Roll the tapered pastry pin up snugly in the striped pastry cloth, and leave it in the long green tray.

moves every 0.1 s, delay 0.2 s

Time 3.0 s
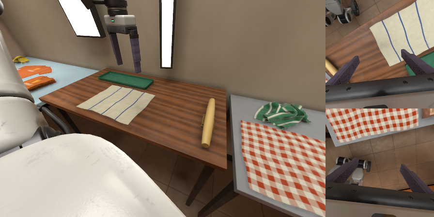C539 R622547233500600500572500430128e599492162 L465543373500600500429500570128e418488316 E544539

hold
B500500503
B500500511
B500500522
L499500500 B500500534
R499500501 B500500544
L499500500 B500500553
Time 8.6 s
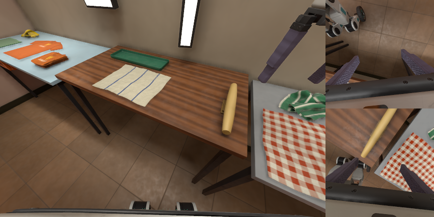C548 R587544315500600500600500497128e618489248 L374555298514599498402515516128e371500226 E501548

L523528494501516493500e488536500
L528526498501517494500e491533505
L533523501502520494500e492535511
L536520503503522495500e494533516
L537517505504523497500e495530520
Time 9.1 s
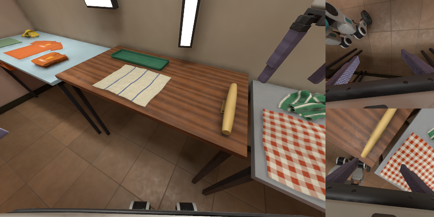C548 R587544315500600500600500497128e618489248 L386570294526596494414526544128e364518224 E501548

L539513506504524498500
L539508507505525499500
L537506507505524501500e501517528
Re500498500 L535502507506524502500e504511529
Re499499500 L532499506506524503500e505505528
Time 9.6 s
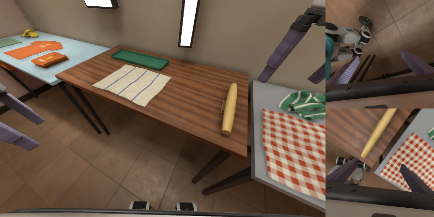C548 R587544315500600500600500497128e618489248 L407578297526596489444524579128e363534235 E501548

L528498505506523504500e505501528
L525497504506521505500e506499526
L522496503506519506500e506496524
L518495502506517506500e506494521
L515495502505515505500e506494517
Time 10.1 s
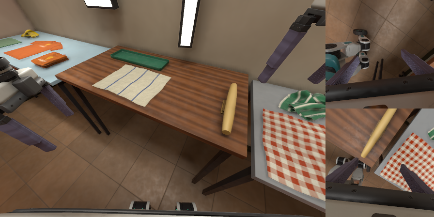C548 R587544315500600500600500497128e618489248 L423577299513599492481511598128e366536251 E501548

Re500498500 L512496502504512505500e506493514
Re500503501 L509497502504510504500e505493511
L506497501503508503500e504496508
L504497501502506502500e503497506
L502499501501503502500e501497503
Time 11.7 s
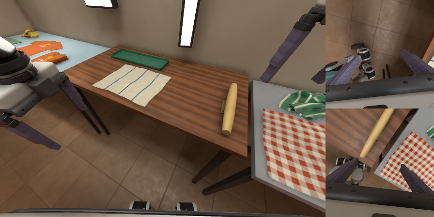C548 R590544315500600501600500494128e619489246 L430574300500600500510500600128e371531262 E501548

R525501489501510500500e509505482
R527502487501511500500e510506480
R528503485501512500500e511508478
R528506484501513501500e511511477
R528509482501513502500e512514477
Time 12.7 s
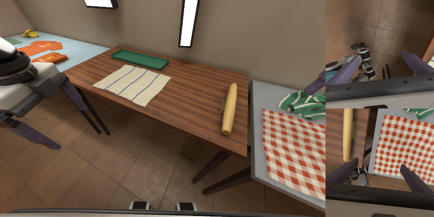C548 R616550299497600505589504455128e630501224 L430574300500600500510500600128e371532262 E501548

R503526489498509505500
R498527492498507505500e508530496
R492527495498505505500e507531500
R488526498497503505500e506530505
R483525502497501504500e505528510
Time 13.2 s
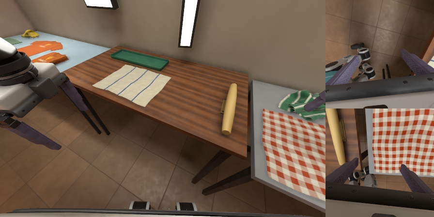C548 R619563293488599504579512440128e636517218 L430574300500600500510500600128e370532262 E501548

R479523505498500503500e504527514
R477519507498498502500
R476516508498497501500e500523521
R475513510499497500500
R475510510500496499500e498517525
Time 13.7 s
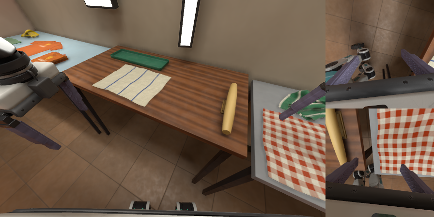C548 R610576294481598500577515438128e638532224 L430574300500600500510500600128e371531262 E501548

R475507510500495497500
R477504510500495496500e496505525
R479503509500495496500
R482500509501496496500e497493518
R484501508501496495500e498487515
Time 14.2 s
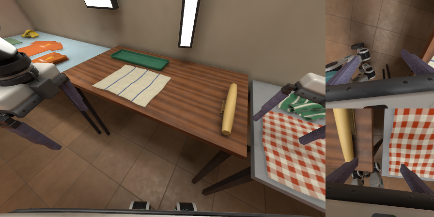C548 R596582300485599497582511444128e637541238 L430575300500600500510500600128e371532262 E501548

R487498507502496495500e497489514
R489498505502497496500e496494513
R491498504501498496500e496495513
R493498504501498496500e497495511
R495499504501498497500e498496508
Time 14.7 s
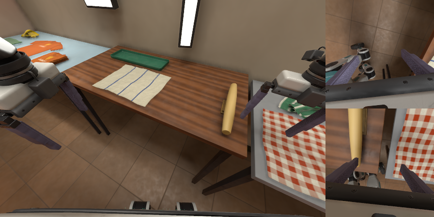C548 R588581304494600498586504450128e635537247 L430574300500600500510500600128e371532262 E501548

R497499503501499498500
R498499501501499499500
hold
hold
R499500507500500500487
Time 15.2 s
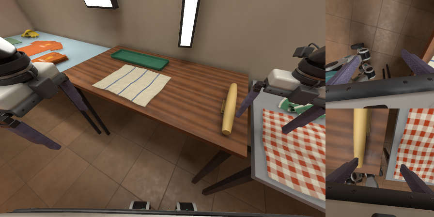C548 R586580305500600500588500452128e633535251 L430574300500600500510500600128e371532262 E501548

R499500515500500500475
R497500526
R496499536500500500462
R496498546
R495499551e478492534 Le500501500
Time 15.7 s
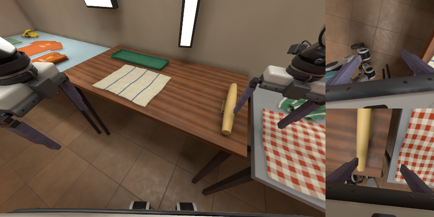C548 R585580312500600500588500453128e631535257 L430574300500600500510500600128e371532262 E501548

R495499548e478487530
R496498541e478490527
R498499530
R499499520
R499499510
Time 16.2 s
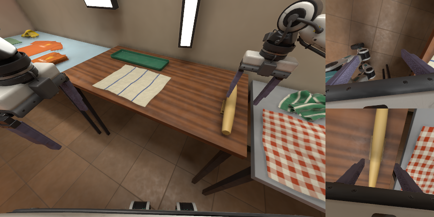C548 R583580336500600499588500453090e619532274 L430574300500600500510500600128e371532262 E501548

hold
hold
hold
R501506500500501500492
R501513500500501500485
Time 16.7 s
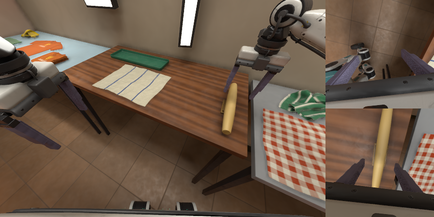C548 R583579342500600500588500453090e616531278 L430574300500600500510500600128e371532263 E501548

R500522500500500500500
R500529500
R500530500
R500526500
R500517500
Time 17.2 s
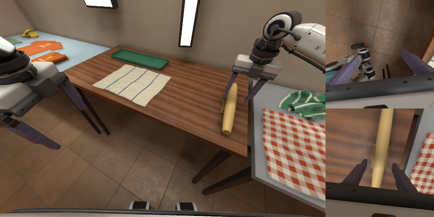C548 R583588342500600500588500452075e617535277 L430574300500600500510500600128e371532263 E501548

R500509500500500500460
R500504500500500500460
R500502500500500500460
hold
hold
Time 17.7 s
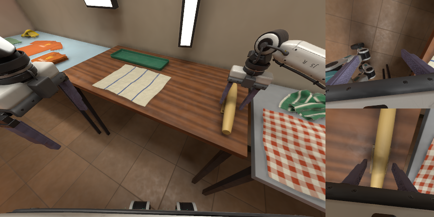C548 R583596342500600500588500452075e618538276 L430574300500600500510500600128e371532263 E501548

R500500500500500500460
R500500500500500500490
R500500500500500500490
R500500500500500500490
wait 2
R500495500
R500490500
R500482499501501500500
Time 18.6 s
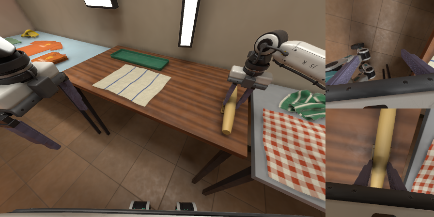C548 R583597342500600500588500452042e618538276 L430574300500600500510500600128e371532263 E501548

R499478496501503500500
R499477490500507500500
R499480485500511500500
R499484481500515500500
R498486478499517500500
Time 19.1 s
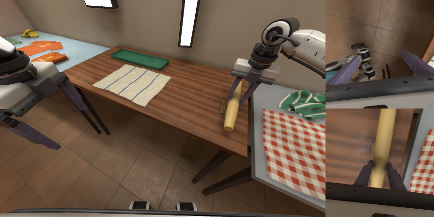C548 R583588339500600500585500448042e619535275 L430574300500600500510500600128e371532262 E501548

R498486478499518500500
R498487478500517500500
R497488479500516500500
R498489480499515501500
R499491485499512500500
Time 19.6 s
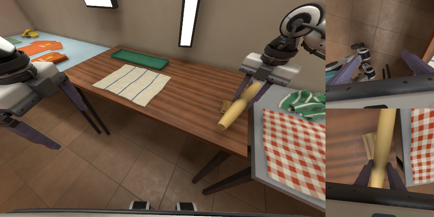C548 R581580328500600501565500424042e623533269 L430574300500600500510500600128e371532262 E501548

R499494490500507500500
R499497496500503500500
R500498499
R500499500
hold
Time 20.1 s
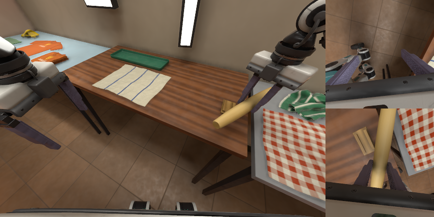C548 R581577321500600500550500413042e626532266 L430574300500600500510500600128e371532263 E501548

hold
B500500506
B500500516
B500500527
R499499500 L499500499 B500500538
L499500499 B500500548
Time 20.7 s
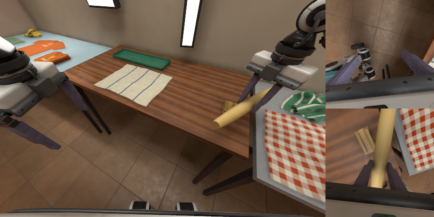C548 R581577321500600500550500413042e626532266 L430574300500600500510500600128e370532262 E501548

R499499501 B500500556
B500500564
R499499500 B500500570
L499500499 B500500574
B500500577
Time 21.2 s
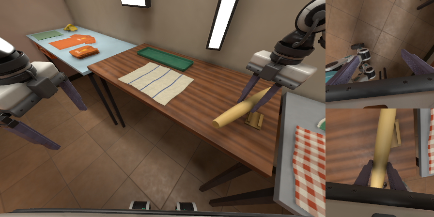C548 R580577321500600500550500413042e625532266 L430574300500600500510500600128e370532262 E501548

B500500578
B500500577
B500500575
L500500500 B500500571
B500500565
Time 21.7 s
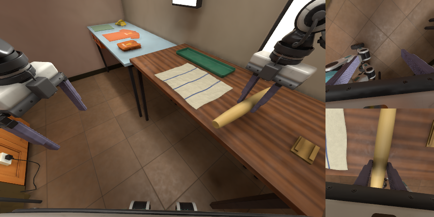C548 R580577321500600500550500413042e625532266 L430574300500600500510500600128e370532262 E501548

B500500558
B500500550
B500500541
L501500500 B500500530
R501499499 B500500519
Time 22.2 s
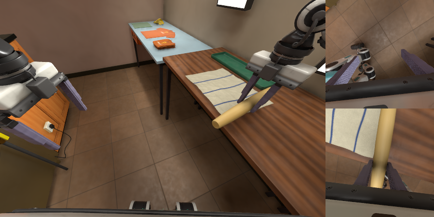C548 R580577321500600500550500413042e625532266 L430574300500600500510500600128e370532262 E501548

B500500508
L501500501 B504500502
R501499500 B511500500
B521500500
R500500501 B530500500
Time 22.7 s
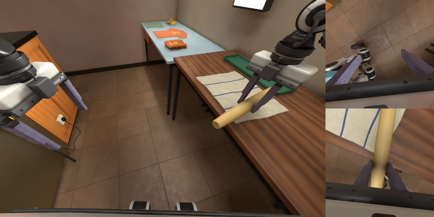C548 R580576321500600500550500413042e626532266 L430574300500600500510500600128e371532263 E501548

B538500500
B544500500
B551500501
B557500501
B562500501
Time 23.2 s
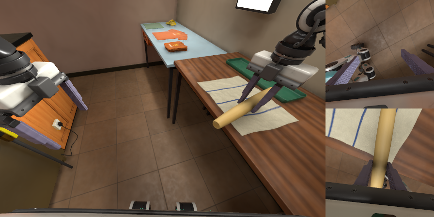C548 R581576321500600500550500413042e626532266 L430574300500600500510500600128e371532263 E501548

B565500500
B567500500
B568500501
B569500501
B568500500
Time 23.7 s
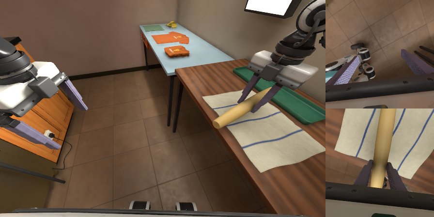C548 R581576321500600500550500413042e626532266 L430574300500600500510500600128e371532263 E501548

B566500500
B563500501
B558500501
B553500500
B547500500
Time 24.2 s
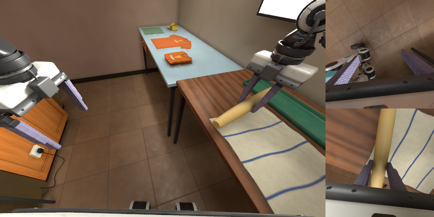C548 R581576321500600500550500413042e626532266 L430574300500600500510500600128e371532262 E501548

B540500500
B532500501
B523500500
B514500500
B506500500
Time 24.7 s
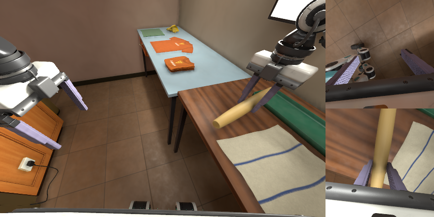C548 R581577321500600500550500413042e626532266 L430574300500600500510500600128e371532262 E501548

B501500497
B500500489
B500500480
L500500500 B500500472
L500500500 B500500464
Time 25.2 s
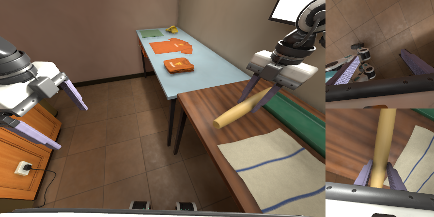C548 R581576321500600500550500413042e626532266 L430574300500600500510500600128e371532263 E501548

R501499499 B501500457
B501500450
B500500444
R500499499500501500500 L501500500 B500500437
B500500432
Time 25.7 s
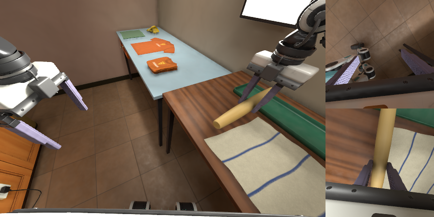C548 R581577321500600500550500413042e626532266 L430574300500600500510500600128e371532262 E501548

B500500428
B500500425
B500500422
B500500419
R501499500 B500500418
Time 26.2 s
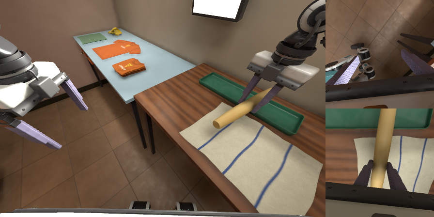C548 R581576321500600500549500413042e626532265 L431574300500600500510500600128e371532263 E501548

L500499500 B500500418
B500500419
B500500421
B500500424
B500500427
